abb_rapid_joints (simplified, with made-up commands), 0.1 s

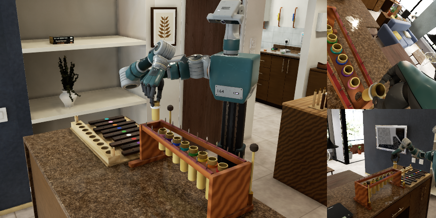R joints 69 58 -41 131 67 -104 57, 456 -182 281, -1 -1 -100, 100 1 -1, 15, tips 15 25 124, 15 67 125, 7 45 63, -10 42 56, -22 41 51. Torso joints 875. Base. Camera 1519 430 663, -83 -45 -32, -48 88 1
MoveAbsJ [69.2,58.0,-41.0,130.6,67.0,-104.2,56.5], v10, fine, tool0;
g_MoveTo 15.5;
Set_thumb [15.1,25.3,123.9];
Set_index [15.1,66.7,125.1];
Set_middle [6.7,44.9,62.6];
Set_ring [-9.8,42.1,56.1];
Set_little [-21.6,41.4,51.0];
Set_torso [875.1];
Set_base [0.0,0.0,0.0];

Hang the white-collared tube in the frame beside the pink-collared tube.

MoveAbsJ [65.1,58.8,-42.4,132.3,63.4,-100.9,57.3], v200, fine, tool0;
g_MoveTo 0.6;
Set_thumb [15.9,37.3,121.1];
Set_index [17.2,54.7,122.0];
Set_ring [-10.0,42.0,56.2];
Set_little [-20.9,40.6,51.7];
Set_base [0.0,-0.1,0.0];
